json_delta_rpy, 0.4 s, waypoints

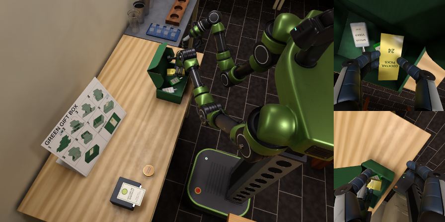R 479 -492 1042, 21 1 -98, -81 -55 -18, 75, tips 0 -47 146, 12 45 147, -12 46 147. L 519 -336 961, 21 2 -98, 36 -93 6, 36, tips 0 25 145, 12 -27 147, -12 -29 146. Base. Camera 285 629 2089, 15 -50 -85, -95 -32 3

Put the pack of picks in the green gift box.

{"right": {"position": {"x": -0.2, "y": 0.7, "z": 0.4}, "thumb": {"thumb_x": 0.0, "thumb_y": -0.3, "thumb_z": 0.0}, "index": {"index_x": 0.0, "index_y": 0.3, "index_z": 0.0}, "middle": {"middle_x": 0.0, "middle_y": -0.3, "middle_z": 0.0}}, "left": {"position": {"x": 3.3, "y": -2.0, "z": -53.3}, "rotation": {"roll": -0.2, "pitch": -0.6, "yaw": -0.4}, "grip": 0.17, "thumb": {"thumb_x": 0.0, "thumb_y": -13.9, "thumb_z": -4.8}, "index": {"index_x": 0.0, "index_y": 11.1, "index_z": -2.4}, "middle": {"middle_x": 0.0, "middle_y": 9.1, "middle_z": -2.0}}}
